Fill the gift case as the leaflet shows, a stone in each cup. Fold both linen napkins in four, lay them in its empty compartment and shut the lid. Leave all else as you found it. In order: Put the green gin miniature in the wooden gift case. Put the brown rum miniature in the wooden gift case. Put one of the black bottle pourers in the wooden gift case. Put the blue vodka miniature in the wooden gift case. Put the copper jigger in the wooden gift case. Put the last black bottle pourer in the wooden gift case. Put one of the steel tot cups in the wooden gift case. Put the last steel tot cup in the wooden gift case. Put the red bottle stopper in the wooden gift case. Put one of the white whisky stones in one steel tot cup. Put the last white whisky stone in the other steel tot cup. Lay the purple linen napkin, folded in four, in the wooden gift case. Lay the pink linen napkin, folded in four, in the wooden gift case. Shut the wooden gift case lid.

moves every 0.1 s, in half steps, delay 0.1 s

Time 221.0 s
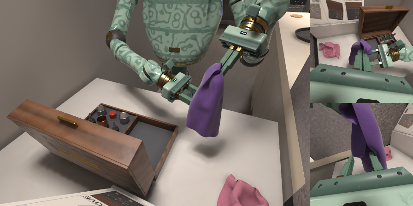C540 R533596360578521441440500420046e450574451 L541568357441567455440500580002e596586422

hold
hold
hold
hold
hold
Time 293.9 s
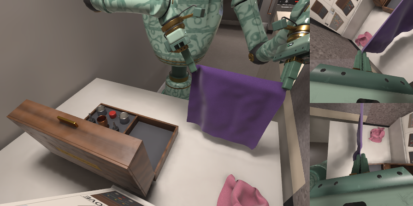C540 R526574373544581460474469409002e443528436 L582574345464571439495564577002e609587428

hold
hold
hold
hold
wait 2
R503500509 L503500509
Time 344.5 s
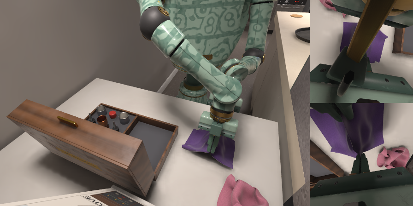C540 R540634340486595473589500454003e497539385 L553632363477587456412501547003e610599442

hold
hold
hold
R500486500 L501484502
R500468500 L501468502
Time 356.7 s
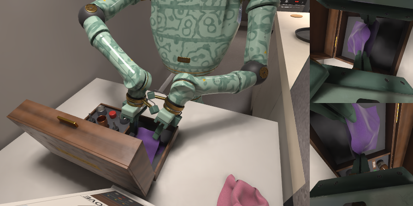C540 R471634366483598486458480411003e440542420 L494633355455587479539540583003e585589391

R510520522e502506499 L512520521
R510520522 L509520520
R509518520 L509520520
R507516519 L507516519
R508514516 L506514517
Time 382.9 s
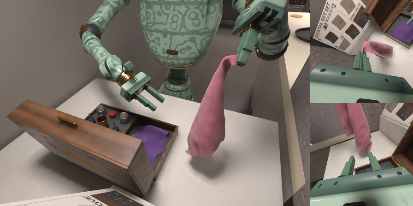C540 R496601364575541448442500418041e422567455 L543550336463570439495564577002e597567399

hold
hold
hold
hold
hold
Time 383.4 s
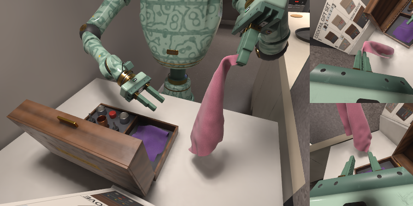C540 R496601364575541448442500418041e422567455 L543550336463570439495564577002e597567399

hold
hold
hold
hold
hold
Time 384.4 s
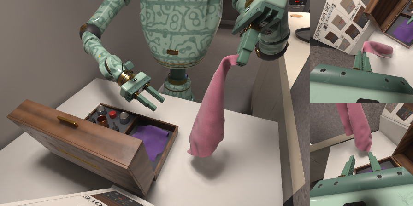C540 R496601364575541448442500418041e422567455 L543550336463570439495564577002e597567399

hold
hold
hold
hold
hold
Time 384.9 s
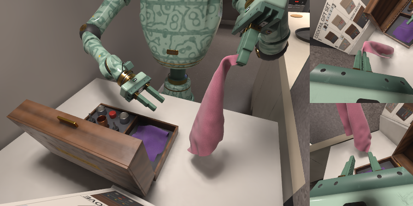C540 R496601364575541448442500418041e422567455 L543550336463570439495564577002e597567399

hold
hold
hold
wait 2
R501498502500500500492 L500498500500498500500
R503498501 L496498501500496500500
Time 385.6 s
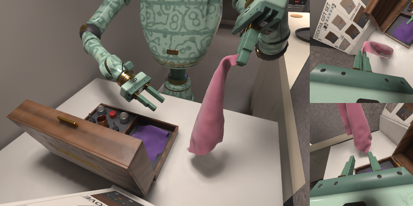C540 R496601364575541448442500418041e422567455 L543550336463570439495564577002e597567399

R504498499499500498492 L495498504500492500500
R504498499 L491498505500486500500
R506498500497500499500 L489498506500482500500
R506498500497500499500 L489498506500480500500
R506498500499500498500 L489498506500482500500e476498494
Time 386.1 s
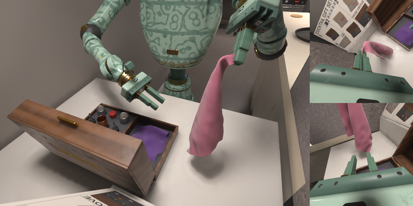C540 R498600363575540447443500418030e422567454 L541549337470570436487564576002e595567398

R506498498499502498500 L489496506500482500500
R506498498499502498500 L489496506500480500500
R506496500497500499500 L490496508500480500500
R506496500497500497500 L490498508500480500500
R508498499 L489498506500480500500
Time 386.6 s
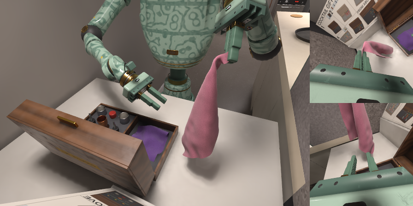C540 R499600363575538446442500419030e423568454 L538549338482570431473564572002e590566396

R506498498499502498500 L489498506500482500500e484486491
R506498498 L489498506500482500500e498476488
R506498500499500498500 L490498508500480500500e503470484
R506498500 L490496508500480500500e505466483
R506498498497500499500 L488498509500482500500e504460482
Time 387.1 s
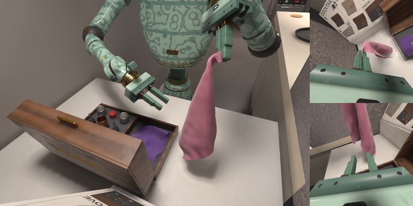C540 R501600362576536445441500419030e424569454 L535549340495570429460564566002e587561393

R506496498497502497500 L490498508500482500500e506454481
R506498500 L490498508500482500500e508448480
R508496499499500498500 L488496509503482501500e508440480
R508496499499500498500 L489498510503480501500e504432482
R506498498 L491498510501480502500e503430484
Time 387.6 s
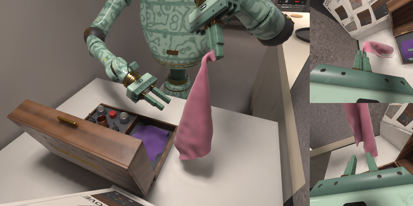C540 R502599362576534444441500419030e426570454 L532548342508570429449564558002e588548388

R504498499497502499500 L490496508500482500500e498432488
R506496500 L490496508500482500500e490434491
R506496500499500498500 L489498510501482502500e489436493
R506498500499500496500 L491498510503484501500e488446496
R504498499 L494496506502486499500e487456498
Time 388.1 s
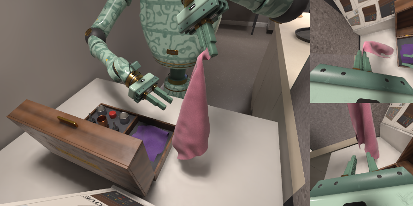C540 R504599361576532443440500420030e427571454 L530548344521570432439564548002e587529385

R504498499 L496498506500488500500e489468500
L495498504500492500500
R503500501
hold
L501498502499500503500
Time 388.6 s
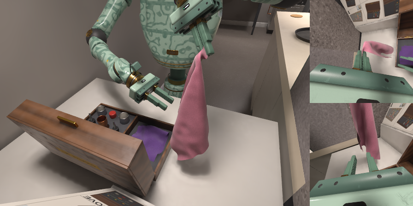C540 R505599361576531443440500420030e428572453 L528548345527571435436564542002e584522385

hold
hold
hold
hold
hold
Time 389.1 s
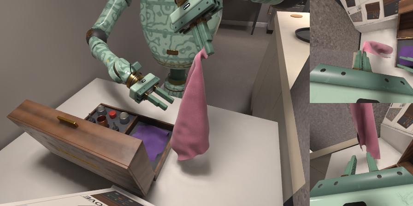C540 R505599361576531443440500420030e428572453 L528548345526571434435563542002e584522385

hold
hold
hold
hold
hold
hold
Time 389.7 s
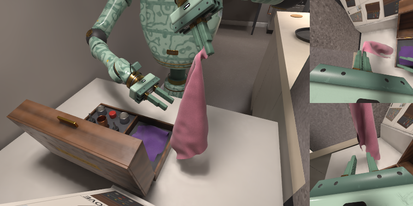C540 R505599361576531443440500420030e428572453 L528548345526571434435563542002e584522385

hold
hold
hold
hold
hold
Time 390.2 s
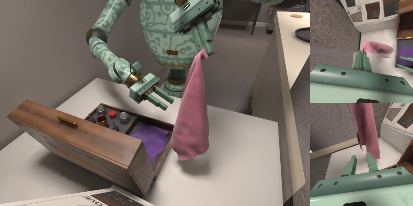C540 R505599361576531443440500420030e428572453 L528548345526571434435563542002e584522385

R505498496500500500496
R510500492
R514502486500498500500
R517500481
R520500480498496501500
R521502482
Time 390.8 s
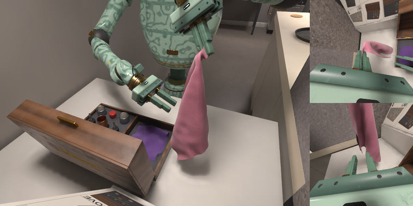C540 R508599358577531444441500419026e432572451 L528548345526571434435563542002e584522385

R520504484
R520504484500500500500
R522504484
R522506484
R519506487
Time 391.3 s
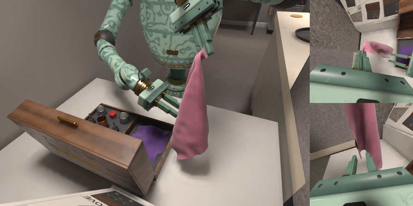C540 R513600353578530445443500418026e439572446 L528548345526571434435563542002e584522385

R516506492
R512504493
R509502495
hold
hold
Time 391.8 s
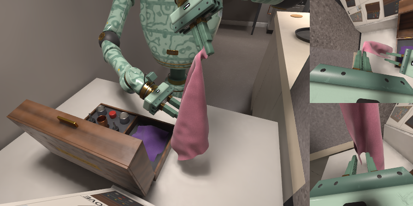C540 R517602350578530445443500418026e445572444 L528548345526571434435563542002e584522385

hold
hold
hold
hold
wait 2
R493500505
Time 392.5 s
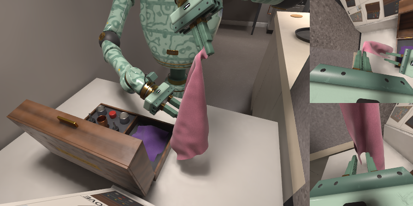C540 R518602350578530445442500418026e445572444 L528548345526571434435563542002e584522385

R488502509500500500492
hold
hold
R501498502
R501498502500500500492
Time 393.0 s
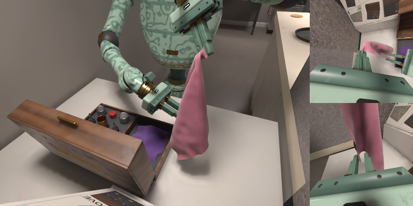C540 R516602351578530445442500418018e443573445 L528548345526571434435563542002e584522385

hold
hold
hold
hold
hold
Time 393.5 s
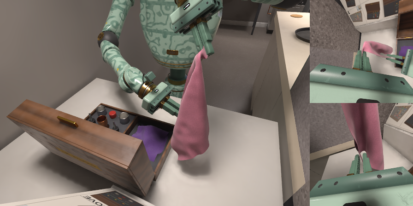C540 R516602351578530445442500418010e443573445 L528548345526571434435563542002e584522385

R500500500500500500503
hold
hold
R501498502500500500495
hold
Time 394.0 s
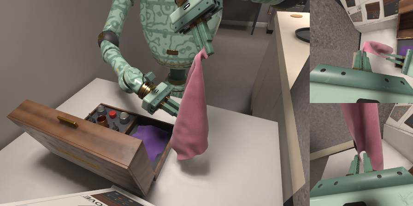C540 R516602351578530445442500418012e443573445 L528548345526571434435563542002e584522385

hold
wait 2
R501500502500500500497
hold
R500498500500500500497
R500498500
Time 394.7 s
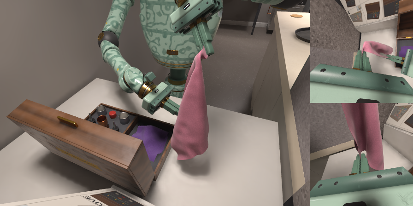C540 R516602351578530445442500418002e443573445 L528548345526571434435563542002e584522385

hold
hold
hold
R493492505501498504500 L500500500500504500500e504496501
R486486509504498505500 L499500498500512500500e511504500
R481478513505496507500 L499500496500518500500e522516501
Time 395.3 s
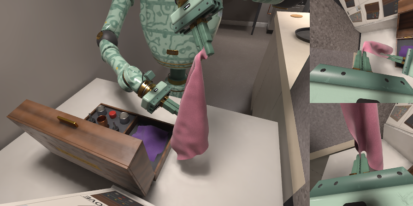C540 R515601351578532446443500418002e442572445 L528548345525571434436563544002e585522385

R478474514505496509500 L500502494500522500500e526516501
R476472515509496512500 L500500494497524499500e529512502
R476472515509496512500 L498500494497524499500
R476470515506496511500 L498500494500524500500
R476470515506496511500 L498502494500524500500
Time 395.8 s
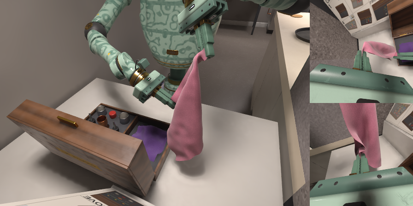C540 R509594355576542450445500416002e432563443 L528548343511570430447564556002e591526385

R476470515508496510500 L498502494500524500500
R476470515508496510500 L499502496500524500500
R476470515504494511500 L501502496500524500500
R478470514503494514500 L501502496500522500500e520530508
R479470512500494519500 L500506494500518500500
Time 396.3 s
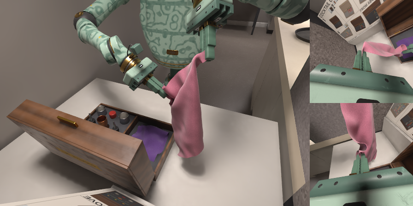C540 R502586359573552456449499414002e424552443 L527549341495571429462564567002e597533386

R479468512497492522500 L500508494500516500500
R481468511496492523500 L501508496500516500500
R481468511496492523500 L501508496498514501500
R481468511496492523500 L502508495498514501500
R481468511496492523500 L501508496500516500500
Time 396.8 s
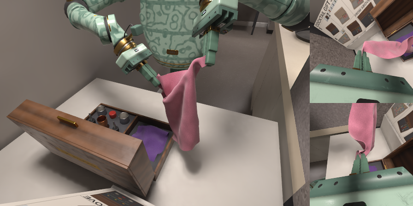C540 R497577362564565458456487411002e419539442 L527551339484570431472564571002e601538388

R482466509496492523500 L501508496500516500500
R480466509496492523500 L502506495500514500500
R481466511496492523500 L502508495500514500500
R480468509496492523500 L501508496500514500500
R482470509497494520500 L501506496500514500500
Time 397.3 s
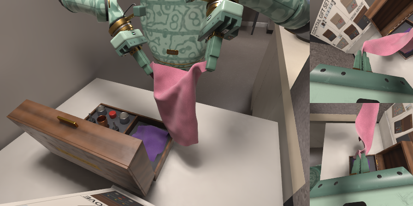C540 R491568364552575460467475409002e418527442 L528554338475571434482564575002e606541390

R484476508498494518500 L501506496501512502500
R488482507497496514500 L501504497500508500500
R493486505497498510500 L502502499500506500500
R497492503
hold
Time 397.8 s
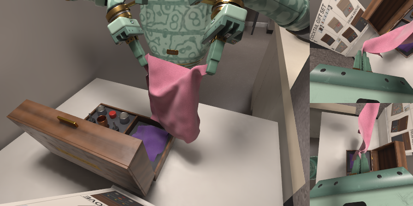C540 R488563366543581460473469409002e418519443 L528555337469571436488564576002e608543391

hold
hold
hold
hold
hold
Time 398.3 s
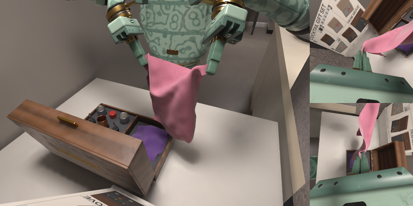C540 R488563366543581460474469409002e418518443 L528555337469571436488564576002e609543391

hold
hold
hold
hold
hold
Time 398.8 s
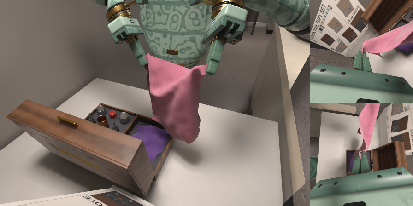C540 R488563366543581460474469409002e418518443 L528555337469571436488564576002e609543391

hold
hold
hold
hold
hold
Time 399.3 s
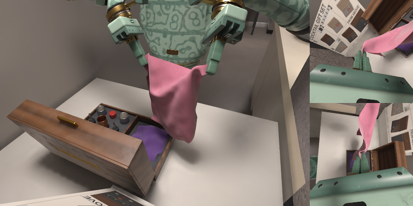C540 R488563366543581460474469409002e418518443 L528555337469571436488564576002e609543391

hold
hold
hold
hold
hold
